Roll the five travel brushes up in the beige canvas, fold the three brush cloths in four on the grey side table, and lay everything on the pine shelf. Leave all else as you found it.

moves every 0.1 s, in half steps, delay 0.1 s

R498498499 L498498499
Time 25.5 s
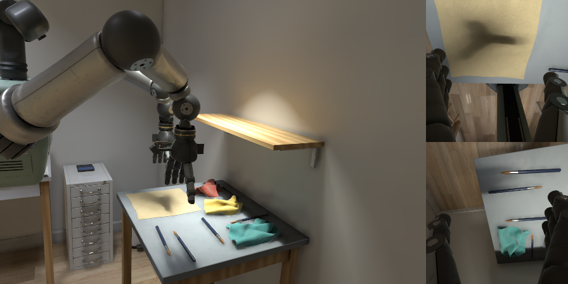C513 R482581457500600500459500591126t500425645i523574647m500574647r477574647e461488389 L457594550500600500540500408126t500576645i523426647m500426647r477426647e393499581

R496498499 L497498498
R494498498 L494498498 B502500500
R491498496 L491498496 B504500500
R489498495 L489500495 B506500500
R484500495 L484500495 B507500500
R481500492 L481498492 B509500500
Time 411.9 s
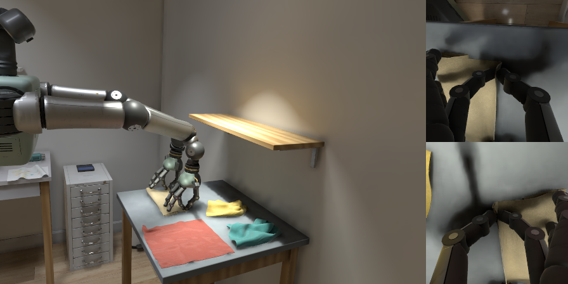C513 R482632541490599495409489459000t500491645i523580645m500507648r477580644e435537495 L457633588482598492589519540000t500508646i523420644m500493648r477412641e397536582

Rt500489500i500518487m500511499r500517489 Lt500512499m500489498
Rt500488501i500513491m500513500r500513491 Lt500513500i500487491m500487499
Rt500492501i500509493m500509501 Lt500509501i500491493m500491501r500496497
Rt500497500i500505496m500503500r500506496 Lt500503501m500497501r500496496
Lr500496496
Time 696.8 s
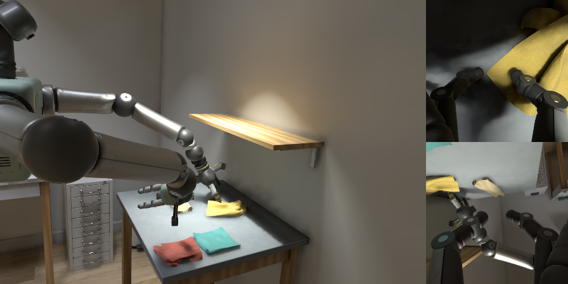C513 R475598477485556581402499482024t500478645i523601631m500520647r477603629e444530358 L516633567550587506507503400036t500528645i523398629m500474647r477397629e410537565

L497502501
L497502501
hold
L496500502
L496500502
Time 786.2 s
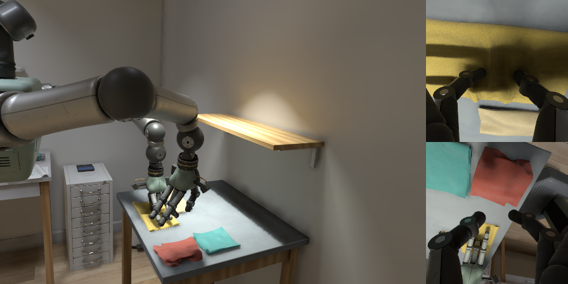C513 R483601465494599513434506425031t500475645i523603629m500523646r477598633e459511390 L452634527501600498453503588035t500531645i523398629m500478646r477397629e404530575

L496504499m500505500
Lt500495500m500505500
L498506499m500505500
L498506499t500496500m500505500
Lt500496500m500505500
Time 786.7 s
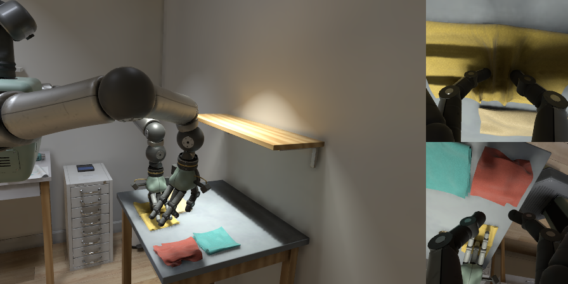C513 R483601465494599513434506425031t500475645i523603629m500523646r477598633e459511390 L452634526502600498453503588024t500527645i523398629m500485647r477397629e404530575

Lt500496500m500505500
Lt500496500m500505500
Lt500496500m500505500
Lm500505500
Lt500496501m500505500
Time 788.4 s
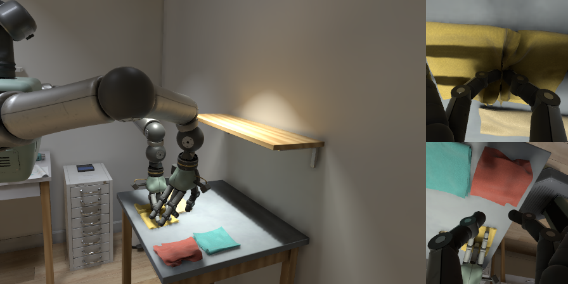C513 R483601465494599513434506425031t500475645i523603629m500523646r477598633e459511390 L452634526502600497453504588001t500517644i523407637m500499645r477408638e404530575

Lr500507504
Li500503502r500506504
Li500503502r500506503
hold
Lr500502501
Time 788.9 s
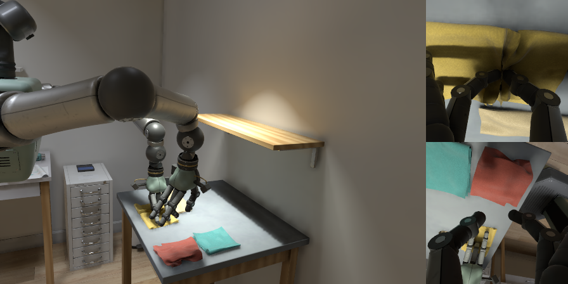C513 R483601465494599513434506425031t500475645i523603629m500523646r477598633e459511390 L452634526502600497453504588001t500517644i523413641m500499645r477417643e404530575

Lr500503501
Lr500503501
hold
Lr500502501
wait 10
L497492501
L497484501
L497476501
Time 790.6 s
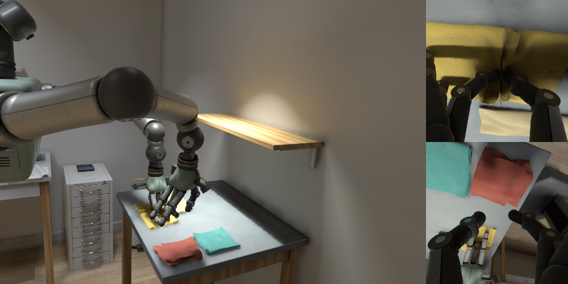C513 R483601465494599513434506425031t500475645i523603629m500523646r477598633e459511390 L452634526502600497453503588000t500517644i523414642m500499645r477422645e404530576

L494468501
L497462501
L497462501
L497464501
L499464502
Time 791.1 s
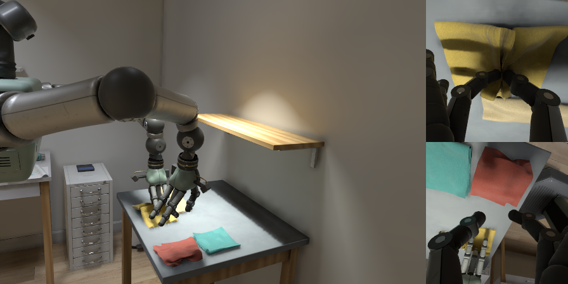C513 R483601465494599513434506425031t500475645i523603629m500523646r477598633e459511390 L452626526502600497453504588000t500517644i523414642m500499645r477422645e402525577

L499464502
L497464501
L497462501e494474501
L497464501e495466497
L497464501e494460494
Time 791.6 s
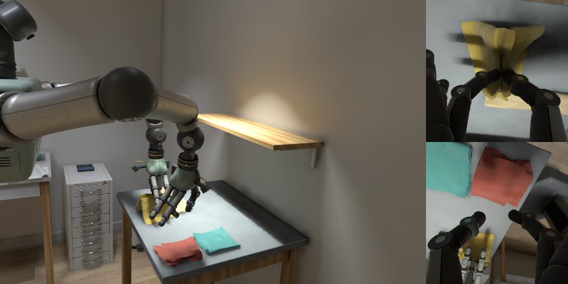C513 R483601465494599513434506425031t500475645i523603629m500523646r477598633e459511390 L452616527502600497453504588000t500517644i523414642m500499645r477422645e401519578

L497464501e493464496
L497466501e494476498
L497470501498500499500e494486501
L497478501e496488499
L497484501
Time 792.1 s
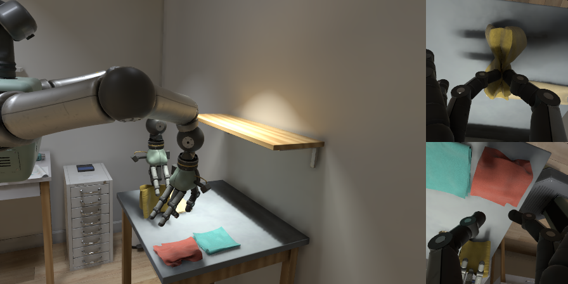C513 R483601465494599513434506425031t500475645i523603629m500523646r477598633e459511390 L452607527502600496453504588000t500517644i523414642m500499645r477422645e399511577

L497490501
hold
hold
hold
hold
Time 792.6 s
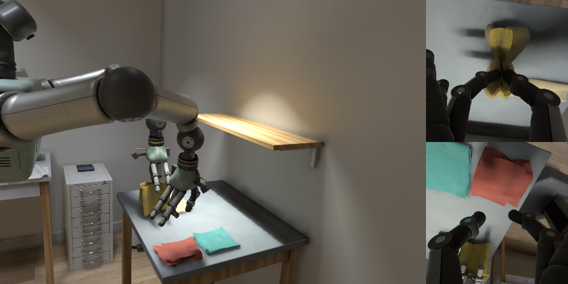C513 R483601465494599513434506425031t500475645i523603629m500523646r477598633e459511390 L452605527502600496453505588000t500517644i523414642m500499645r477422645e398510577

hold
hold
hold
hold
hold
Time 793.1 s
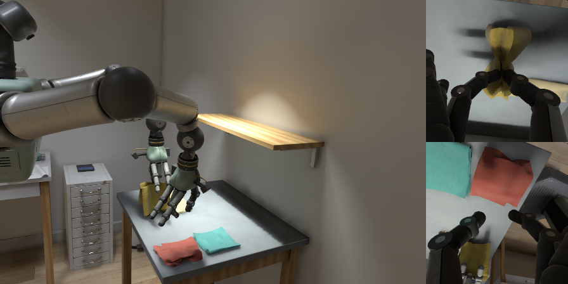C513 R483601465494599513434506425031t500475645i523603629m500523646r477598633e459511390 L452605527502600496453505588000t500517644i523414642m500499645r477422645e398510577

hold
hold
hold
hold
hold
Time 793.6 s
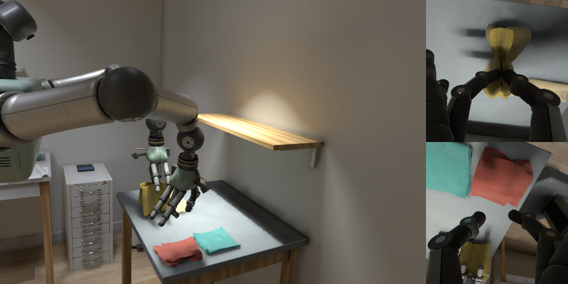C513 R483601465494599513434506425031t500475645i523603629m500523646r477598633e459511390 L452605527502600496453505588000t500517644i523414642m500499645r477422645e398510577

hold
hold
hold
hold
hold
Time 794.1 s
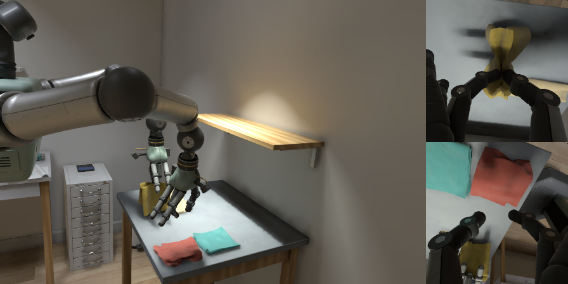C513 R483601465494599513434506425031t500475645i523603629m500523646r477598633e459511390 L452605527502600496453505588000t500517644i523414642m500499645r477422645e398510577

hold
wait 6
L497498501497502498500
L496500502493502496500
R497498501 L495500504489500495500
L494500506486500493500
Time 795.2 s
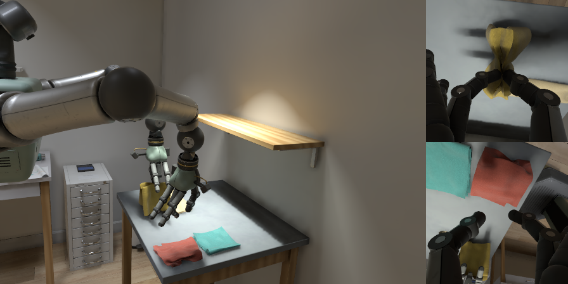C513 R483601465494599513434506425031t500475645i523603629m500523646r477598633e459511390 L452605527504600493454508588000t500517644i523414642m500499645r477422645e397510579

L494500506484500492500
L496500507484500492500
L496500507484500492500
L496502507484500492500
L493502507486500493500
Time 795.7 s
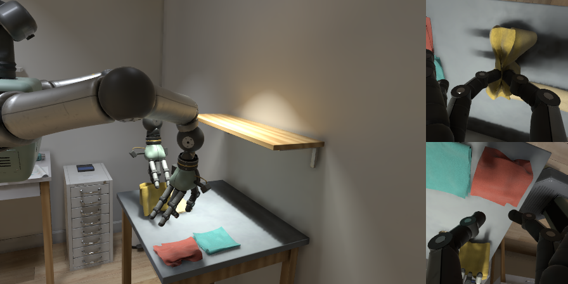C513 R483601465494599513434506425031t500475645i523603629m500523646r477598633e459511390 L451605528511597478455525586000t500517644i523414642m500499645r477422645e389515589

L492502509487500491500
L493502510485500490500
L493502510484500492500
L493502510484500492500
L491504511484500492500
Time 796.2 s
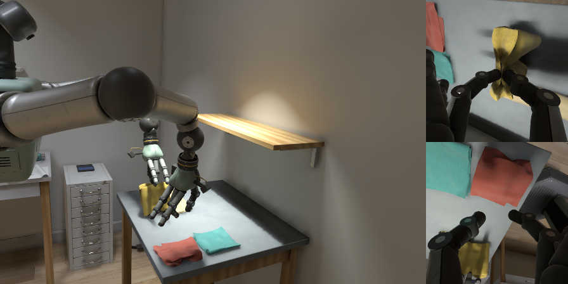C513 R483601465494599513434506425031t500475645i523603629m500523646r477598633e459511390 L450606530518592465457540581000t500517644i523414642m500499645r477422645e379521598

L488508514484500492500
L489510517484500492500
L487512520484500492500
L486514522486500493500
L485516523487500491500
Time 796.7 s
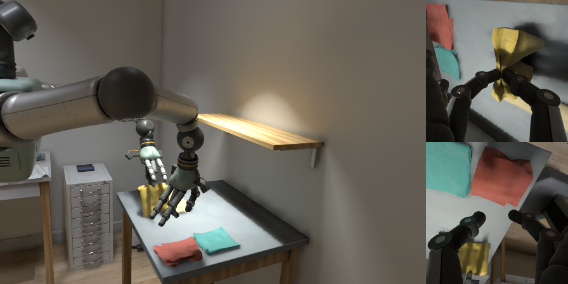C513 R483601465494599513434506425031t500475645i523603629m500523646r477598633e459511390 L448609534525584452461555574000t500516644i523414642m500498645r477422645e367528605

L484516525488500492500
L481516528490500493500e461514515
L481520533489500495500
L480520535489500495500
L478524538492500495500
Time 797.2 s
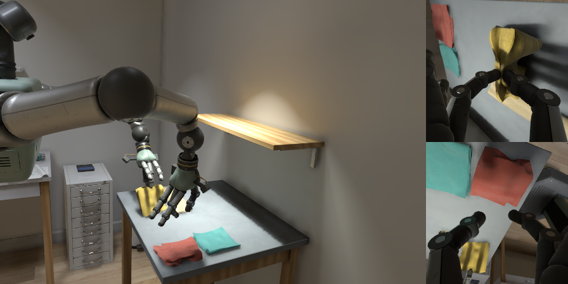C513 R483601465494599513434506425031t500475645i523603629m500523646r477598633e459511390 L444614542530576443464565567000t500516644i523414642m500498646r477422645e356533609

L479526536493500496500
L479526532493500496500
L480528530493500496500
L482528531492500497500
L483528530493500496500
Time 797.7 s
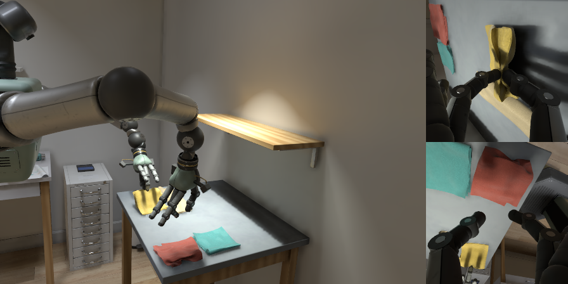C513 R483601465494599513434506425031t500475645i523603629m500523646r477598633e459511390 L439621551533571437467571563000t500516644i523414642m500498646r477422645e346538611

L481528528495500497500
L484526525
L486522522498498499500
L489516517498498499500
L492512512498500499500
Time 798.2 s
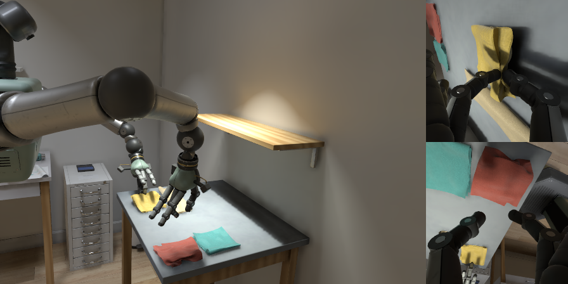C513 R483601465494599513434506425031t500475645i523603629m500523646r477598633e459511390 L435628559535567435468574560000t500516644i523414642m500498646r477422645e342542612

L495506504
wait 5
L499498497
hold
hold
hold
L501490496505500503500e514486500
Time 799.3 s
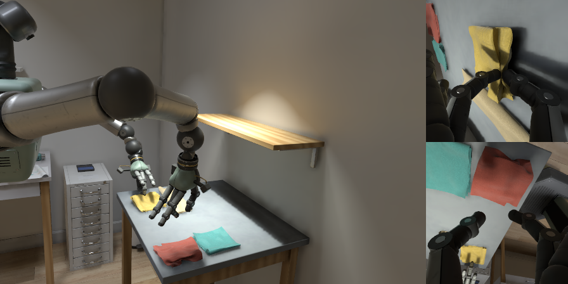C513 R483601465494599513434506425031t500475645i523603629m500523646r477598633e459511390 L435630560535567434469574559000t500516644i523414642m500498646r477422645e341543612

L502482494510500507500
L503472492518500509500
L502468489523500513500
L504462491524500511500
L503464492524500511500
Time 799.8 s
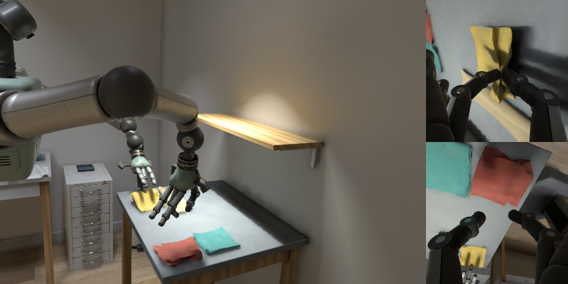C513 R483601465494599513434506425031t500475645i523603629m500523646r477598633e459511390 L435625558530577443464564567000t500516644i523414642m500498645r477422645e344537612

L503466492523500513500
L502468494523500513500
L502468494523502513500
L503468492525502514500
L503468492525500514500
